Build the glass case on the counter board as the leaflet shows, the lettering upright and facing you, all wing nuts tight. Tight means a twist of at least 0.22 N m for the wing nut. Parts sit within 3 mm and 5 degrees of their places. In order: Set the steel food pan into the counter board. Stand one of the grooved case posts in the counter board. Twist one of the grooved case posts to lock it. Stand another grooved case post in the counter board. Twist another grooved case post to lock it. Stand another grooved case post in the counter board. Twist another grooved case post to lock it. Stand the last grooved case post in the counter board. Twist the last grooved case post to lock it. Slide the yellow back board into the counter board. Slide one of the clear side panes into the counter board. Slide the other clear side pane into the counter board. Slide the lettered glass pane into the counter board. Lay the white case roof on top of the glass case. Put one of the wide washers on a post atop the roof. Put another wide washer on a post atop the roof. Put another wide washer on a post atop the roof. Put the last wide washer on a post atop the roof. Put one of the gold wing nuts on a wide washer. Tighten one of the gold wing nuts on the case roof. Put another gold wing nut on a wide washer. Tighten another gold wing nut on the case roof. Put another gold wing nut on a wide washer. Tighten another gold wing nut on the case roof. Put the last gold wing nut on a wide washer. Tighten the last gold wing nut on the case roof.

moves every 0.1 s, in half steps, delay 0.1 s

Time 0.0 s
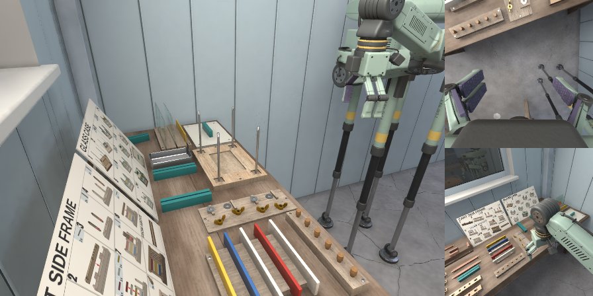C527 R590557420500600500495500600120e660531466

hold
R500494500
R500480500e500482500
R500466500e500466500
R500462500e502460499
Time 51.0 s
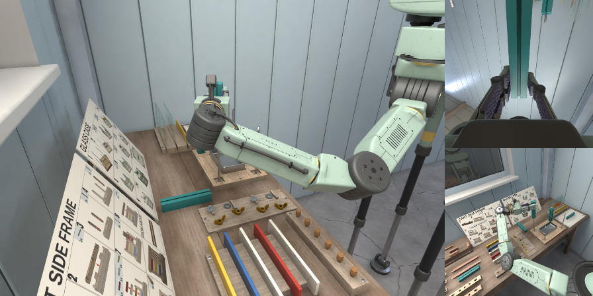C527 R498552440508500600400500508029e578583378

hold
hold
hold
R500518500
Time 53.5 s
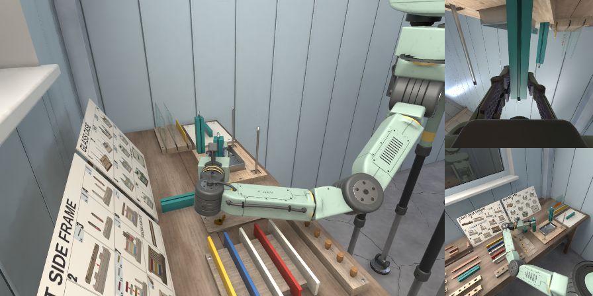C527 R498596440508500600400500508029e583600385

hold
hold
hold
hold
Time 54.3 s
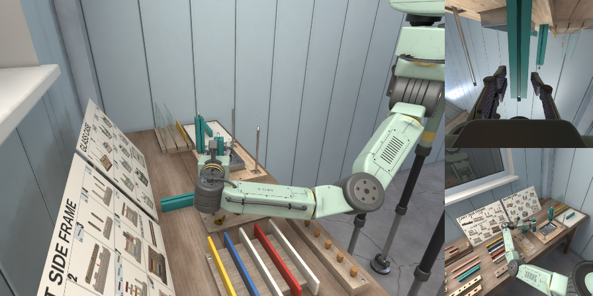C527 R498596440508504600400500508047e583599384

R499494503443500505500
R500492504434500506500
R500492504432500507500
R501490502430500506500e482404473
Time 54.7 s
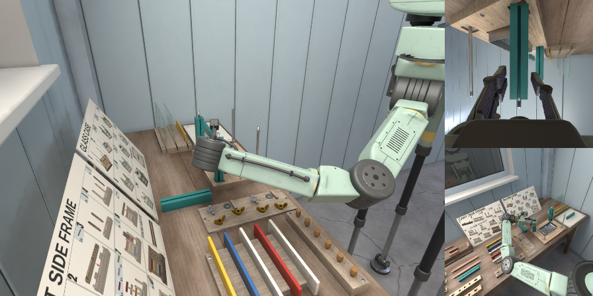C527 R498595441508540591400500508047e581588377

R499490503430500506500e478394483
R499490503430500506500
R501490502432500507500
R500490500432500507500
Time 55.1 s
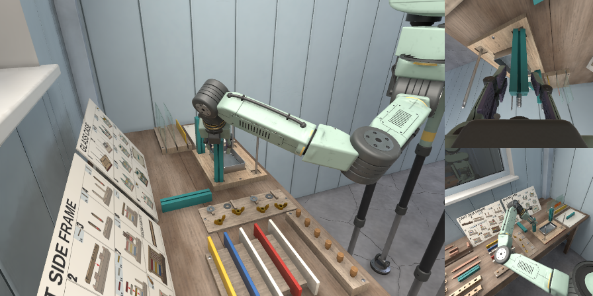C527 R498593441505583555400500508047e577567374

R500488500432500507500
R499488503437500507500e463412544
R500490500449500504500e471430542
R500494500467500503500e480454533
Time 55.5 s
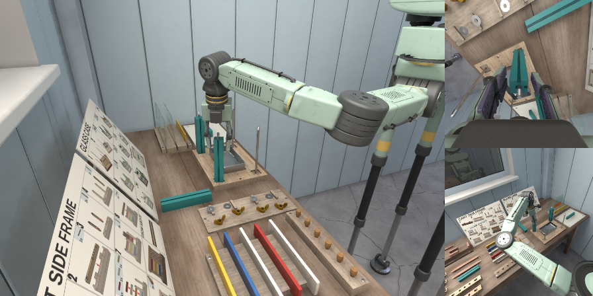C527 R498591442501599512400500508047e570548380

R500498500482500501500
R500498500
R500498500498500501460
R500500500500500500460
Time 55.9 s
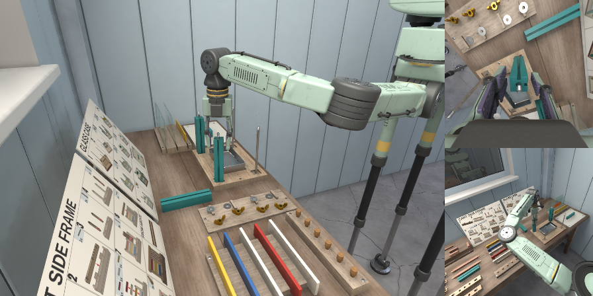C527 R498590441500600500400500508047e567542385

R500500500500500500460
R500500500500500500460
hold
hold
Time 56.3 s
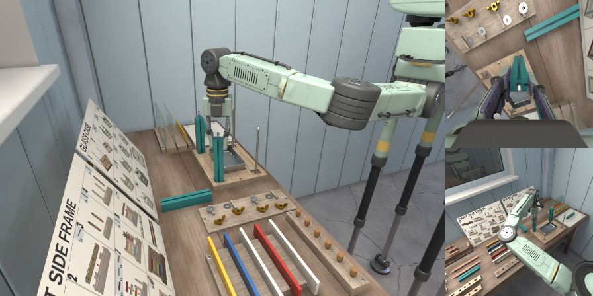C527 R498590441500600500400500508030e567542385

hold
hold
hold
hold
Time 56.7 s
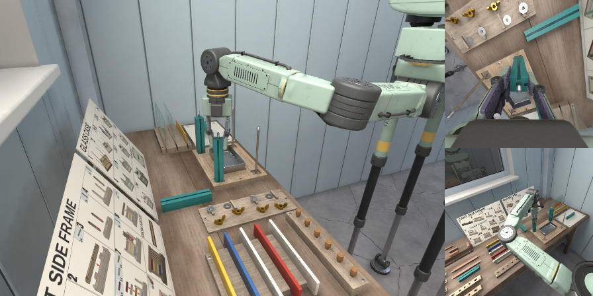C527 R498590441500600500400500508029e567542385

R500498500
R500496500500508500500
R500496500500542500500
R498498501500576500500
R499500503500596500500e498504501
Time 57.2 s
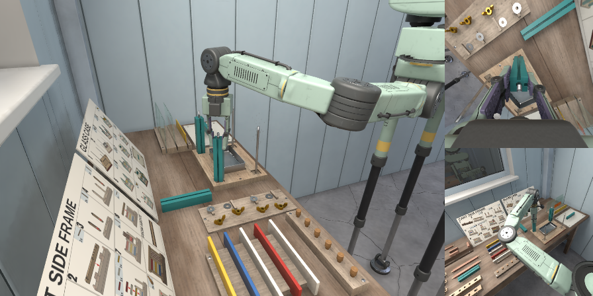C527 R498590441500600500402500520029e567542385

R500500500500600500500
R500500500500598500500
R500500500500600500500e498504501
R500500500500600500500
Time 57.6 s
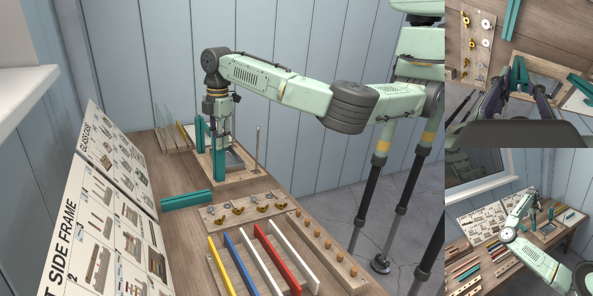C527 R497590442500600500446500584029e567544385

R500498500500600500500
R500500500500600500500e498504501
R500500500500598500500
R500498500500598500500
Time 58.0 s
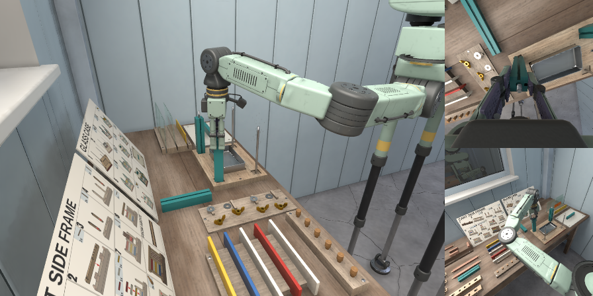C527 R497590442499600501515500599029e566545385

R500500500500600500500e500502500
R502500499500598500500
R502500499500596500500
R502500499500578500500
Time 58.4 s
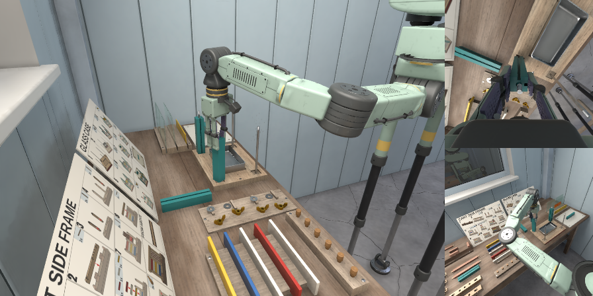C527 R497590442500600501576499565029e566545385

R502500499500556500500e500500500
R502500499500530500500
hold
hold
